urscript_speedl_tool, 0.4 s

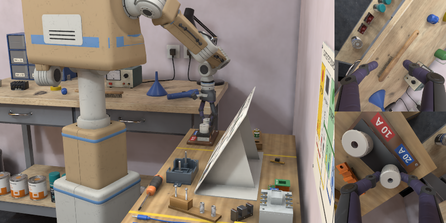R 169 509 1742, 0 100 0, -52 0 85, 31, tips 0 -24 145, 0 24 146. L -398 358 2004, -2 82 57, -47 -51 72, 49, tips 0 33 146, 0 -32 147. Base. Camera 578, 0 26 97, 100 2 0

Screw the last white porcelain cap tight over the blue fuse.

speedl(in_tool([0.000, 0.001, 0.000, -0.01, 0.00, 2.04]), a=5) # right
rq_move(222) # right
set_thumb([0.000, 0.000, 0.000]) # right
set_index([0.000, 0.000, 0.000]) # right
speedl(in_tool([0.000, 0.000, 0.000, 0.00, 0.00, 0.00]), a=5) # left
rq_move(155) # left
set_thumb([0.000, 0.000, 0.000]) # left
set_index([0.000, 0.000, 0.000]) # left
set_base([0.000, 0.000, 0.000])
